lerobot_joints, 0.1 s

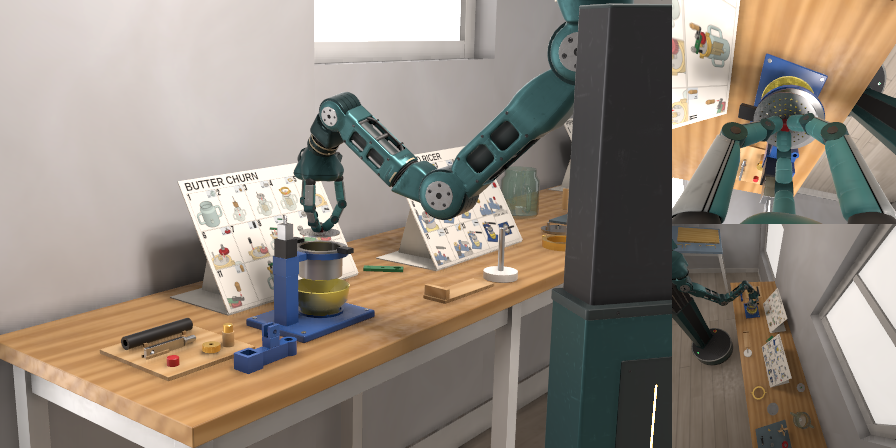R joints -46 37 91 -14 -90 -163, 466 360 194, 1 0 -100, -91 -41 -1, 7, tips 0 -11 152, 12 7 152, -10 6 152. Torso joints 768. Base. Camera -1232 725 567, 95 -22 -21, -23 -97 0
{"j1.pos": -46.0, "j2.pos": 37.0, "j3.pos": 91.1, "j4.pos": -14.2, "j5.pos": -90.0, "j6.pos": -163.2, "grip.pos": 5, "thumb_x.pos": 0.0, "thumb_y.pos": -10.9, "thumb_z.pos": 152.2, "index_x.pos": 11.5, "index_y.pos": 6.7, "index_z.pos": 152.3, "middle_x.pos": -10.0, "middle_y.pos": 5.8, "middle_z.pos": 151.9, "t1.pos": 767.5, "forward.pos": 0.0, "left.pos": 0.0, "turn_left.pos": 0.0}

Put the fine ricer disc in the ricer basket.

{"j1.pos": -47.3, "j2.pos": 34.8, "j3.pos": 93.0, "j4.pos": -13.8, "j5.pos": -89.8, "j6.pos": -162.9, "grip.pos": 0, "thumb_x.pos": 1.0, "thumb_y.pos": 1.1, "thumb_z.pos": 146.0, "index_x.pos": -4.4, "index_y.pos": -5.3, "index_z.pos": 141.3, "middle_x.pos": 4.9, "middle_y.pos": -2.2, "middle_z.pos": 143.5, "t1.pos": 767.6, "forward.pos": 0.0, "left.pos": 0.0, "turn_left.pos": 0.0}
